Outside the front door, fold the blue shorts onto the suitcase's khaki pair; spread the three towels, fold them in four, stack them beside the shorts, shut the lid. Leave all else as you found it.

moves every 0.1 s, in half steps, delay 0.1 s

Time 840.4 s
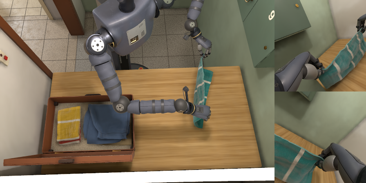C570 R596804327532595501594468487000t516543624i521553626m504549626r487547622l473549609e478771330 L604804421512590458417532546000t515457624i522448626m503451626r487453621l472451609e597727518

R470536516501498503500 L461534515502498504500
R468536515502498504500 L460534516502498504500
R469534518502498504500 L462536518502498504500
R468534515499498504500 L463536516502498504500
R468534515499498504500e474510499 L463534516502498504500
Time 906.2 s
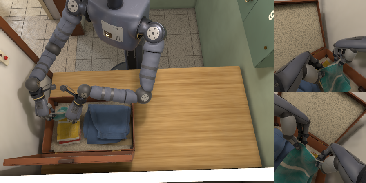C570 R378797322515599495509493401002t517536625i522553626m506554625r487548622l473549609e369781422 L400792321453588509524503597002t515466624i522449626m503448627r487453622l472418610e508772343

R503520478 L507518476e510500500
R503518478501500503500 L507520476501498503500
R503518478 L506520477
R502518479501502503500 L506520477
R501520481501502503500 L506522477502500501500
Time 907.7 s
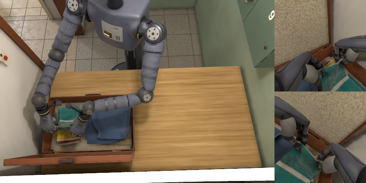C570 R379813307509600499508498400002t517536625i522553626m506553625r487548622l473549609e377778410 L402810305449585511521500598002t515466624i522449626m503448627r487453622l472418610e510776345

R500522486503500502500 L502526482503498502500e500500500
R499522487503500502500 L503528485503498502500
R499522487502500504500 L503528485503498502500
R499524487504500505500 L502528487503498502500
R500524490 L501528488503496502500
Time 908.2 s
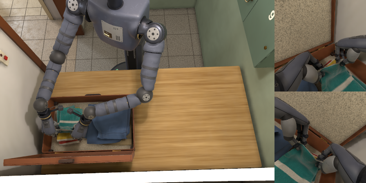C570 R379819303507600501508501400002t517536625i521553626m506553625r487548622l473549609e380777405 L402818301447584513520498598002t515466624i522449626m503448627r487453622l472418610e509776346

R500522490503500502500 L502530489503496502500
R498524489505500503500 L502530489503498502500
R500522490507500504500 L501528491506498502500
R500518493505500503500 L501524491506496502500
R498512496504500505500 L502518494
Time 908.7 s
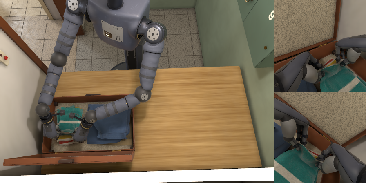C570 R379825300504600506508506400002t517536625i521552626m506553625r487548622l473549609e383774400 L402825298445582515518494598002t515466624i522449626m503448627r487453622l472418610e507778348

R498506499 L501510498502498501500
hold
hold
hold
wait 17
R498500499498500499500t504545474i496471485l499500500
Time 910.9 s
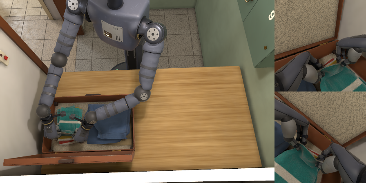C570 R379826300503600507508507401002t517536625i521552626m506553625r487548622l473549609e384773399 L402827298444582515517493598002t515466624i522449626m503448627r487453622l472418610e506778348

R498498499496500499500t502532484i498483492m499496497r499506501l497507501
R498496499493500500500t499503497i499507499m498513500r499518501l497520502
R498496499493500500500t498481500i499522500m498520500r499530501l499529500
R498498499494500498500t498475500i500526499m499524500r501522499l502524499
R499498497494500498500t498475500i500523498m500517500r502510498
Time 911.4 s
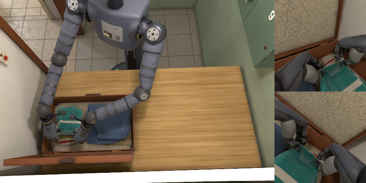C570 R379826299503600502508502400023t516529624i521566626m504568625r486571624l470572611e384774400 L402827298444582515516493598002t515466624i522449626m503448627r487453622l472418610e506778348

R501496498493500500500t499490500i500510499m500508500r501505498l502506499
R501496498494500501500t500499500i500502500
R498498499496500499500i500498500m500499500
R498500499494500498500i500498500
R498500499493500500500
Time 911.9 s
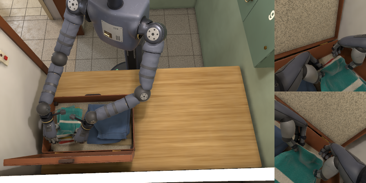C570 R378825299504600497508497400051t515514624i521580625m504580625r487579621l472582609e383776402 L402827298444582515516493598002t515466624i522449626m503448627r487453622l472418610e507778348

R501500498493500500500
R501498498494500498500
R501500498494500498500
R499500497493500500500
R498502499494500501500
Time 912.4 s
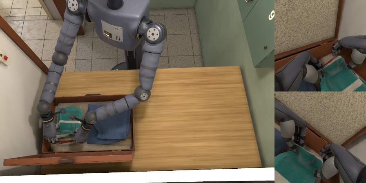C570 R378825298504599491508490401050t515514624i521579625m504579625r487580621l472582609e383778404 L402827298444582515517493598002t515466624i522449626m503448627r487453622l472418610e506778348

R498502499496500499500
R501502498494500498500
hold
R500500500
hold
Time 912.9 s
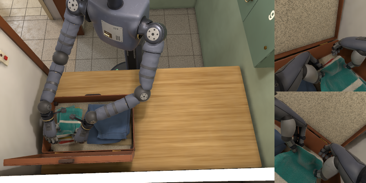C570 R378826297505599486508486401050t515514624i521579625m504579625r487580621l472582609e383780406 L402827298444582515517493598002t515466624i522449626m503448627r487453622l472418610e506778348

hold
R500502500
R500506500
R500510500
R500510500
R500508500
R501504498
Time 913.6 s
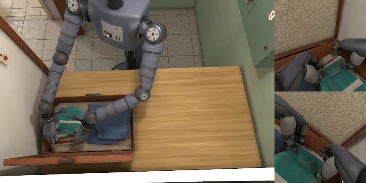C570 R378828297505599486507486401050t515514624i521579625m504579625r487580621l472582609e384780406 L402827298444582515517493598002t515466624i522449626m503448627r487453622l472418610e506778348

R501502496
R500500493
R500500490
R500498490
R498500492
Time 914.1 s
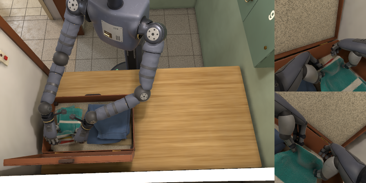C570 R378828296505599486508486401050t515514624i521579625m504579625r487580621l472582609e384778404 L402827298444582515517493598002t515466624i522449626m503448627r487453622l472418610e506778348

R500500493
R501500491
R500498490
hold
Rt500501500
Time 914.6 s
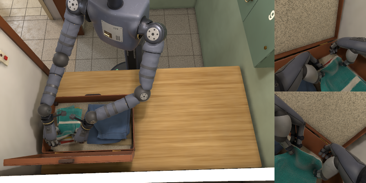C570 R378828293505599487508486401050t515514624i521579625m504579625r487580621l472582609e385776401 L402827298444582515517493598002t515466624i522449626m503448627r487453622l472418610e506778348

hold
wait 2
R500496500 L501498498t507456476i496528485l500501500
R500492500 L501498496t505467484i498518491m501508494r499495501l500503500
R502490501 L501496496t502489495i499499498m501493498r499486501l500508500
R501488503 L499496494t501507500i500485501m501485499r500482500l500510500
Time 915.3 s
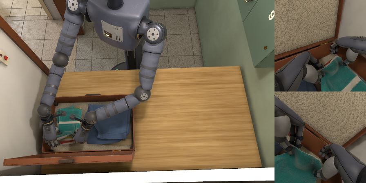C570 R378827293505599486508486401050t515514624i521579625m504579625r487580621l472582609e385776401 L402827298444582515517493598003t514466624i521449626m503448627r487452622l472419610e506778348

R501490503 L499496494t501511501i501485499m501486499r500487500l501508499
R499490502 L501496496t501513501i500485498m501488499r501494499l500503500
R500490500 L501498496t500507501i500493499m500495500r501495499l500501500
R502488501 L502498494t500501500i500498500m500499500
R502488501 L501496496i500502500m500502500
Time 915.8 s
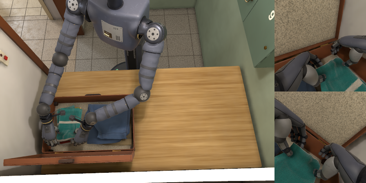C570 R378825293505599486508486401050t515514624i521579625m504579625r487580621l472582609e384776402 L402826296444582515516493598031t515476624i521430625m504430625r488435621l472428610e506777348

R501490503 L501496496i500502500
R499494502 Lm500501500
hold
hold
hold
R501496503 L501486503498500499500
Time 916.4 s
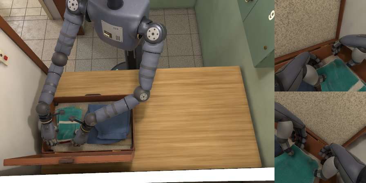C570 R378823294505599486508486401050t515514624i521579625m504579625r487580621l472582609e384776402 L402825295444582515517493598028t515475624i521431625m504432625r488431621l472429610e506777347

R501492506 L501470506496500499500e512492489
R498490511 L503452507493500503500
R498488513 L505446511492502502500
R500488517 L508450517488508499500
R501492520 L512462522487514498500
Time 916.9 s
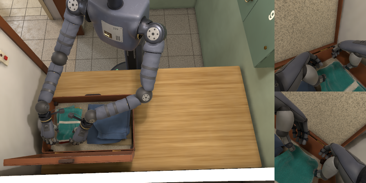C570 R378821296505599486507486401050t515514624i521579625m504579625r487580621l472582609e382778404 L403816297444582512517498599028t515475624i521431625m504432625r488431621l472429610e509776345

R500496522 L515476527488522497500
R502496523 L519486532488526497500
R502498523 L521490533486528495500
R500498524 L523492535487528494500
R500498524 L521490533486528495500
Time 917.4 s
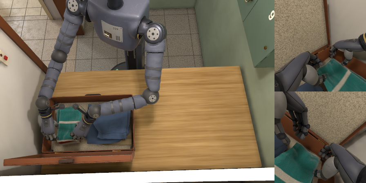C570 R378819301505599486507486401050t515515624i521579625m504579625r487580621l472582609e380781410 L407810304449585512536509593028t515475624i521431625m504432625r488431621l472429610e519775343

R500498524 L521492536486528495500e538480487
R500498524 L521492536487528494500
R500498524 L521492536486528493500
R499500526 L519494537486528495500
R500500524 L513498538488528497500
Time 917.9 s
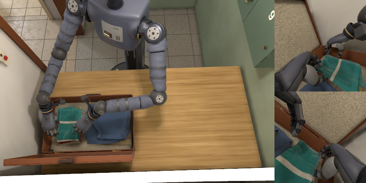C570 R378819308505599486508486401050t515515624i521579625m504579625r487580621l472582609e378784417 L413808314457589512559518579028t515475624i521431625m504432625r488431621l472429610e529770340

R500502524 L509502537488530497500
R499502523 L504504541488530499500
R499504523 L502506540490530500500
R500504524 L498508542490530500500
R499504526 L498508542490530500500
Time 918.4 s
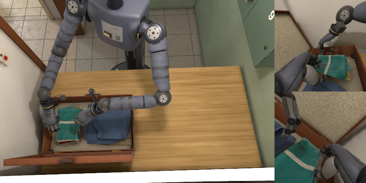C570 R378819314505599486508486401050t515515624i521579625m504579625r487580621l472582609e376787423 L415809325462592513578525557028t515475624i521431625m504432625r488431621l472429610e533766338

R500504524 L498508542490530500500
R499504523 L499510540490530500500
R499504523 L498510542490530500500e493472486
R499504523 L498508542490530500500
R500504524 L498506542490528500500
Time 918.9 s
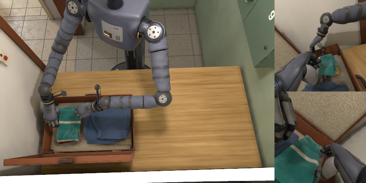C570 R378820321505599486508486401050t515515624i521579625m504579625r487580621l472582609e375789430 L415811336465593514591530530028t515475624i521431625m504432625r488431621l472429610e533761336

R499502519 L498506535493522500500
R500502514 L499506523496516499500
L501504513497510501500
hold
R500500500
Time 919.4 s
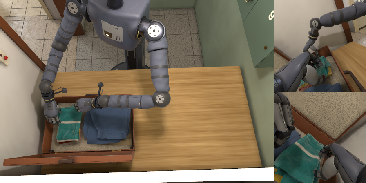C570 R378821326505599486508486401050t515515624i521579625m504579625r487580621l472582609e374790434 L415813344467594514594531511028t515475624i521431625m504432625r488431621l472429610e531756333

hold
hold
Lt499504501i499495502m500504498r500501500
Lt499515502i498483503m501516486r500511495l501506498
Lt500528501i496471501m501523469r501525476l505524488
Lt500531498i495470497m502519458r502528455l507532469
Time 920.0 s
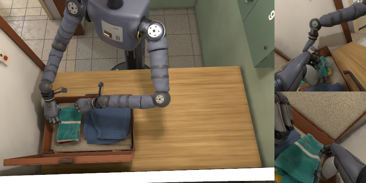C570 R377821326505599486508486401050t515515624i521579625m504579625r487580621l472582609e374790434 L415813344467593514594531511037t515484626i520420628m505443617r488438618l473433608e531756333

Lt500523496i496480495m501509466r502517457l505523459
Lt500512497i498491497m501503484r500502472l502510466
Lm500501494r500497490l500501483
Lm500500496r500499496
Lr500500498l501500498
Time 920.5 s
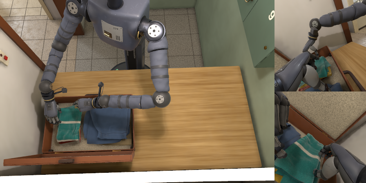C570 R377821326505599486508486401050t515515624i521579625m504579625r487580621l472582609e374790434 L415813344467593514594531511070t515512623i515396624m506457577r490459569l479462564e531756333

Lm500499498r500500498l501500498
Lr500500498
Lt500497501i500503501l500499497
L497500501t500489501i500512501
L492502502500498500500t500489501
R502502501 L486506503t500487500i500512500
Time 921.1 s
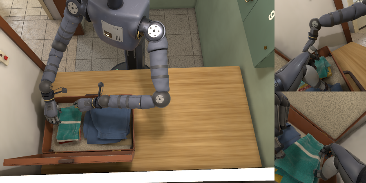C570 R378821326505599486508486401050t515515624i521579625m504579625r487580621l472582609e374790434 L414813344467593514594531511060t515505625i515404626m506456574r490459566l479461560e530756333

R502504501 L483506503499498502500t500489500i500511500
R502504501 L483506503499496502500t500487500i500512500
R502504501 L483508503t500486500i500512500
L482506505501498503500t500488500i500511500
R502504501 L481506504501496503500t500490500i500505500
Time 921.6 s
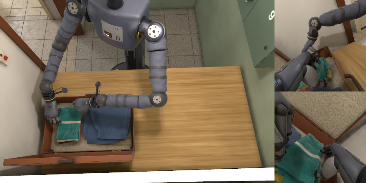C570 R378822326505599486508486401050t515515624i521579625m504579625r487580621l472582609e374790434 L410815345466593513594532513032t515486624i515422626m506456574r490459566l479461559e527760335

L482508505499496502500t500497500i499505500
R502504501 L482506505t500498500
L483508503499498502500t500501500i500501500
R502504501 L482506502501496503500t501491498i501510498m500500499r500500499
L481506504501496503500t500498500i500502500m500500501r500501500
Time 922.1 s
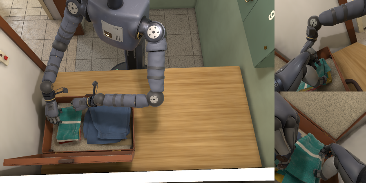C570 R378823326505599486508486401050t515515624i521579625m504579625r487580621l472582609e374790435 L405817346464593512593534515024t515480624i515427626m506456574r490459566l479461559e523765337

R502504501 L483508503t501493499i501508499m500500499r500500499
L482508505499498502500t500502501i500496501m500500501r500500501
R502504501 L483506503499496502500r500499500
R502504501 L483508503499496502500r500500501
R502504501 L485510504499496502500i499499500
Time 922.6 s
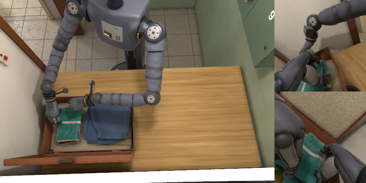C570 R378824326505599486508486401050t515515624i521579625m504579625r487580621l472582609e375791435 L400819346463592510592535518019t515477624i516429626m506457574r490459566l479461559e520770340

R502504501 L486512503499496502500
R503506499 L487514501499496502500
R503506499 L486514503499496502500
R502504501 L486514503499496502500r500500499
R502504501 L487514501498496503500
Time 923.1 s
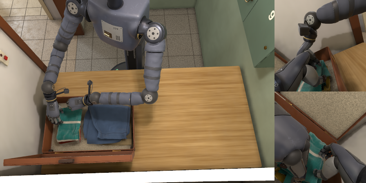C570 R379825326505599487508486401050t515515624i521579625m504579625r487580621l472582609e375791435 L396822347461592508591537521020t515477625i515429626m506457574r490460567l479461559e516775343

R502506501 L488514504498496503500
R502506501 L487514501499496502500
R503506499 L486514503499496502500
L489512502
R502504501 L494510501499498502500
